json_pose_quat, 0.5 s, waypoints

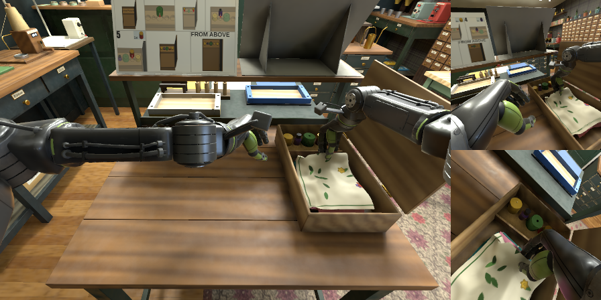R 641 -335 75, -33 -1 -94, 94 3 -33, 11, tips 15 32 124, 21 58 126, 5 59 125, -13 60 122, -28 63 110. L 489 -82 226, 17 -59 -79, -96 9 -27, 31, tips 15 -24 124, 21 -69 125, 4 -70 125, -12 -70 121, -27 -72 109. Base. Head 0 40. Camera 109 10 541, 76 -1 -65, 0 -100 1
{"right": {"position": [0.641, -0.335, 0.075], "rotation": [0.119, -0.684, -0.709, 0.121], "gripper": 0.011, "thumb": [0.015, 0.032, 0.124], "index": [0.021, 0.058, 0.126], "middle": [0.005, 0.059, 0.125], "ring": [-0.013, 0.060, 0.122], "little": [-0.028, 0.063, 0.110]}, "left": {"position": [0.489, -0.082, 0.226], "rotation": [0.134, 0.607, -0.725, 0.297], "gripper": 0.031, "thumb": [0.015, -0.024, 0.124], "index": [0.021, -0.069, 0.125], "middle": [0.004, -0.070, 0.125], "ring": [-0.012, -0.070, 0.121], "little": [-0.027, -0.072, 0.109]}, "base": [0.000, 0.000, 0.000], "head": [-0.001, 0.699]}

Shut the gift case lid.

{"right": {"position": [0.637, -0.335, 0.076], "rotation": [0.115, -0.686, -0.709, 0.117], "gripper": 0.024, "thumb": [0.015, 0.028, 0.124], "index": [0.021, 0.067, 0.125], "middle": [0.004, 0.067, 0.125], "ring": [-0.012, 0.067, 0.122], "little": [-0.027, 0.069, 0.110]}, "left": {"rotation": [0.135, 0.603, -0.726, 0.302]}}
